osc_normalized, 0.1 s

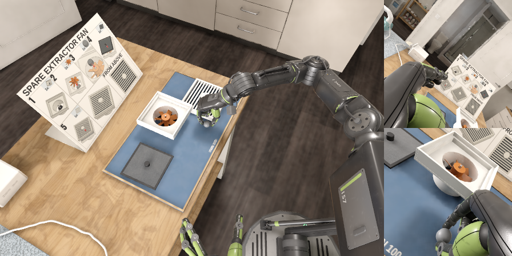R 490 -339 40, 2 17 -99, 99 -15 -1, 10, tips 15 28 124, 15 60 126, 6 44 69, -10 41 61, -21 40 55. L 449 86 299, 23 -97 -12, -97 -22 -6, 96, tips 15 12 123, 21 -106 124, 4 -106 125, -13 -107 122, -28 -104 102. Camera 474 245 926, 6 -53 -85, -99 -11 0

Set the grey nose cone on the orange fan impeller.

[0.021, -0.001, 0.103, 0.001, 0.000, -0.049, 1.00, 0.000, 0.000, 0.000, 0.000, 0.000, 0.000, 0.000, 0.000, -0.006, 0.000, 0.000, -0.009, 0.000, 0.000, 0.000, 0.000, 0.000, 0.000, 0.000, 0.000, 0.000, -1.00, 0.000, 0.000, 0.000, 0.000, 0.000, 0.000, 0.000, 0.000, 0.000, 0.000, 0.000, 0.000, 0.000, 0.000, 0.000]
